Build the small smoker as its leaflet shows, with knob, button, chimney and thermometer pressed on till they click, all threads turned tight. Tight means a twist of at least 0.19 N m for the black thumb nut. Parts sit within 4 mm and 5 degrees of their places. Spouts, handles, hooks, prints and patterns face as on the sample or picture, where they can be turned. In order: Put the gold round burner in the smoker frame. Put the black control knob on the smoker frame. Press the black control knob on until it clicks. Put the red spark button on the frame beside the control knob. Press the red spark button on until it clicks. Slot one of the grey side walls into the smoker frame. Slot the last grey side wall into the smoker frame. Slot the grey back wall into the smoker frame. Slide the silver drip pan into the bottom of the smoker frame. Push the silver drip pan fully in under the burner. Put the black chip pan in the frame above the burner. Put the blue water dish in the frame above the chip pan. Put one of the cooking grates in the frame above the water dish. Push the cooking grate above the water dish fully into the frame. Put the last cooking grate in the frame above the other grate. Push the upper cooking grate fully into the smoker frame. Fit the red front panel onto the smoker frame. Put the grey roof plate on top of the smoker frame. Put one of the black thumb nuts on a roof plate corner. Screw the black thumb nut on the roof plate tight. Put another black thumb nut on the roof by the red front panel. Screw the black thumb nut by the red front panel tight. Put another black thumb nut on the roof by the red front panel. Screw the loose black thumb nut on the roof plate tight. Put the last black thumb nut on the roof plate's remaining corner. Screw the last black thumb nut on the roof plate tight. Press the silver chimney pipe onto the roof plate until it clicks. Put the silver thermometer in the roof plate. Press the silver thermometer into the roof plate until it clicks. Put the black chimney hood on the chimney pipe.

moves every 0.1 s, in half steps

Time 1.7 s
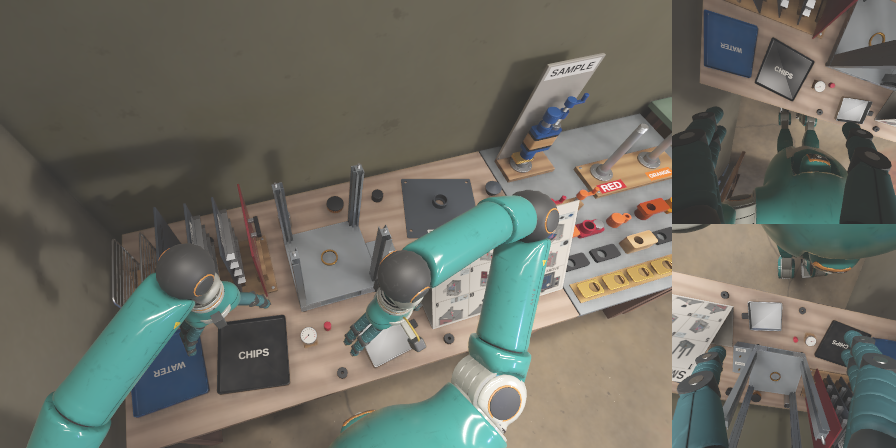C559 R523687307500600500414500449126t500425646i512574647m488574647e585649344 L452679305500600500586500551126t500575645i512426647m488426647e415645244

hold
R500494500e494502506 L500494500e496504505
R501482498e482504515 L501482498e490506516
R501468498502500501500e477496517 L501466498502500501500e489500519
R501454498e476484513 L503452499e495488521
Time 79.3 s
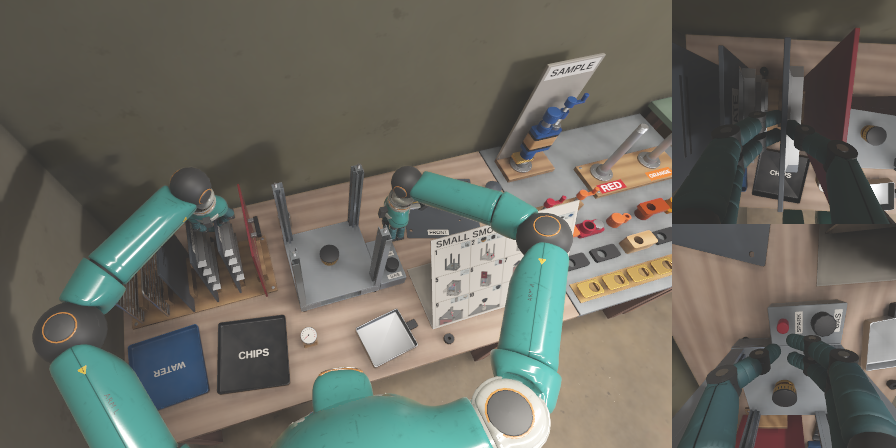C559 R539741387495600502526504404006t500488645i512511646m488511647e599661339 L429707375492597524596501527000t500508644i512492646m488492646e402650293

R510402477504510528500 L504418494e507460492
R508400475502510528500e564458457 L507418490e509458493
R506398472502510528500e558460454 L511414485502500500500e507456489
R502396470502510530500e554466452 L514404481e509454487
R500400468500510530500e548472454 L518396479504500500500e513452487
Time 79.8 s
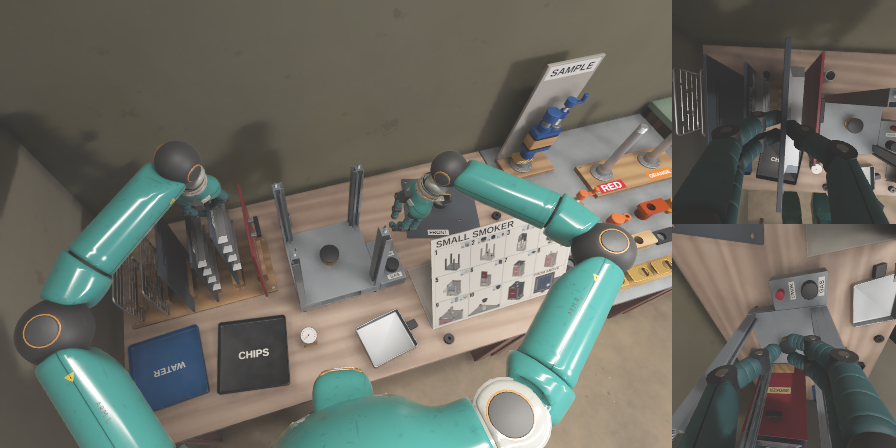C559 R540714381470595508515513402006t500488645i512511646m488511647e616651327 L431686372492596526596501527000t500508644i512492646m488492646e404639290

R500402468498510530500e542476455 L524396480e517454489
R499404466498510530500e540478455 L526398480502500500500e523454494
R497404466498512530500e536480455 L527398482502500500500e527456494
R495400463498512530500e534480454 L533396483504500500500e534452497
R495402461496512530500e530482454 L539400485504500500500e542452499
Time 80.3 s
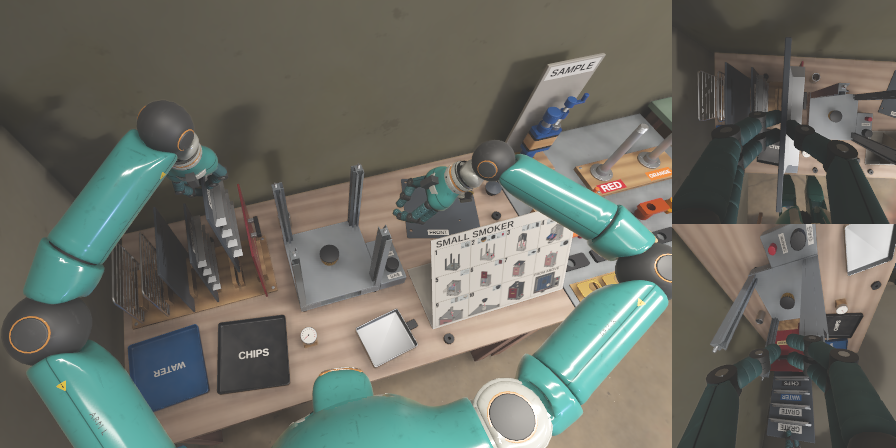C559 R538685371444582512499514401006t500488645i512511646m488511647e626645314 L439656366492595529596500527000t500508644i512492646m488492646e410627288

R495404461496512530500 L549406490504500502500
R493404461496512530500 L557408494
R491406461494514532500 L570420499504500500500
R489406459494514532500 L582434504
R487408461496512530500 L588446505504498500500
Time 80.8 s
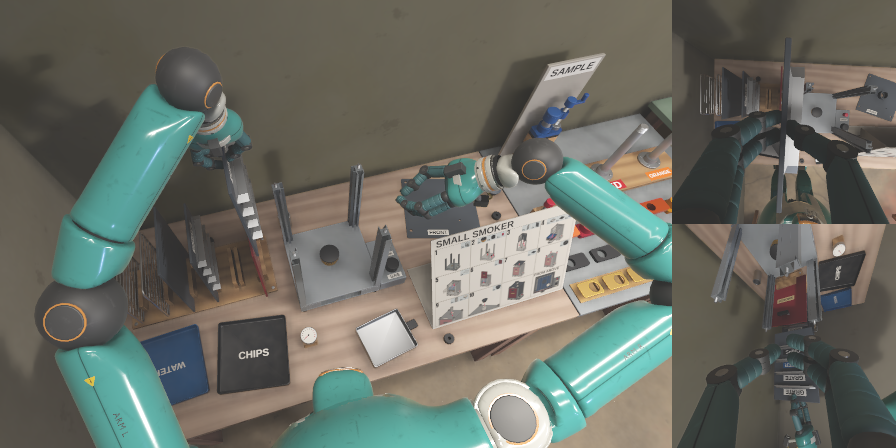C559 R536658361425564518483507402006t500488645i512511646m488511647e633641303 L455634366491595531596500527000t500508644i512492646m488492646e428616291

R487414465496512528500 L586454505
R488432473494508522500 L568466501
R489454481497506516500 L546476498502500500500
R493476491 L522486498
R496492496 L508492499
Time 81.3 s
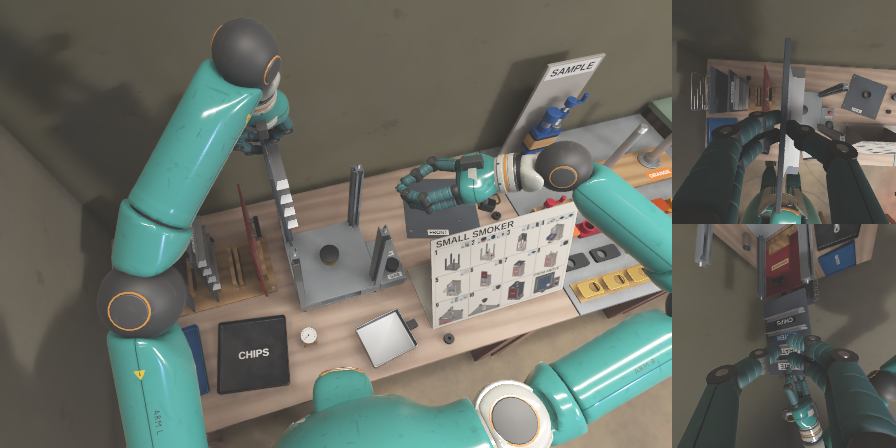C559 R533642355417551522475501403006t500488645i512511646m488511647e635640298 L471626366491594533596500528000t500508644i512492646m488492646e445612292

R498498498500500502500
hold
hold
hold
hold
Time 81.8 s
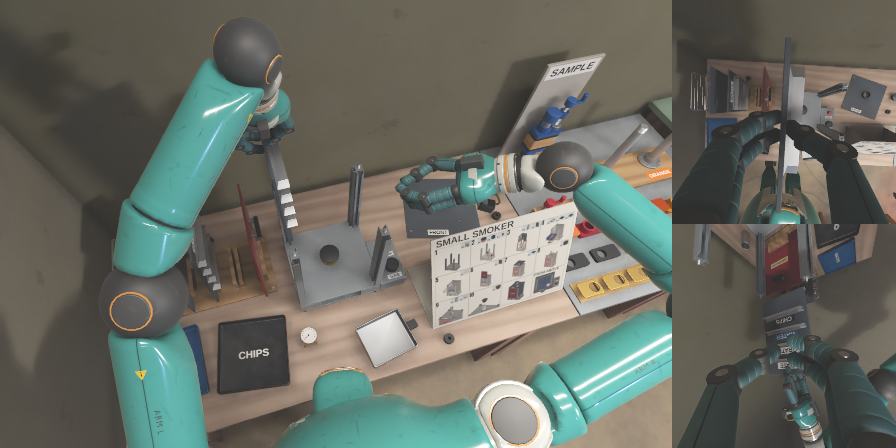C559 R532642355416550522475501403006t500488645i512511646m488511647e635640298 L471626366491594533596500528000t500508644i512492646m488492646e445612292

hold
hold
L498500498
hold
R500500500
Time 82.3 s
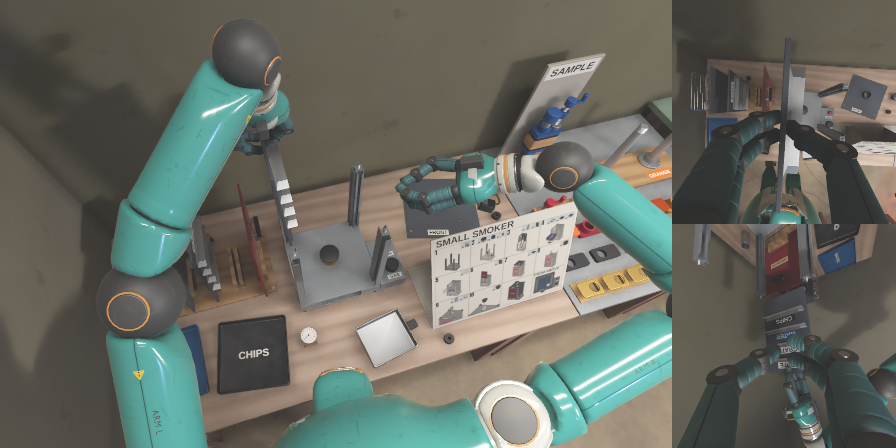C559 R532642355416550522475501403006t500488645i512511646m488511647e635640298 L471626366491594533596500528000t500508644i512492646m488492646e444612292

hold
hold
L502506500
L502514500
L500518502
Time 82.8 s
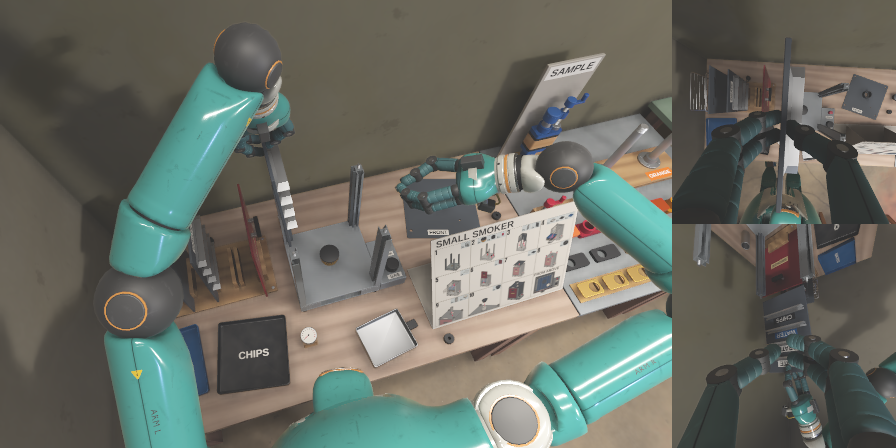C559 R532642355416550522475501403006t500488645i512511646m488511647e635640298 L471628366491594533596500528000t500508644i512492646m488492646e443613293

L500516502
L500514500
L500512498
L502508496
L502506494502498500500
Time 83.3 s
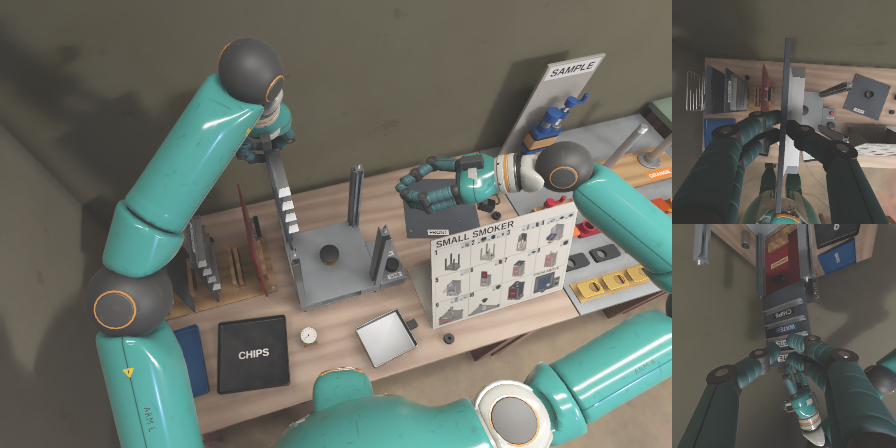C559 R532642355416550522475501403006t500488645i512511646m488511647e635640298 L471632366491594533596500528000t500508644i512492646m488492646e439614293

L503502492
L501502492500500500500
L502500494
L500500496
hold
